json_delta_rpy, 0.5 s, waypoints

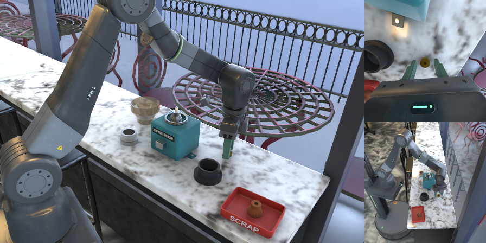R 594 -84 20, 0 0 -100, 81 59 0, 46. Camera -8 -663 574, 52 70 -49, 82 -57 4

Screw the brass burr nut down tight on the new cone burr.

{"arm": {"position": {"x": -0.5, "y": -0.3, "z": -5.4}, "grip": 0.05}}
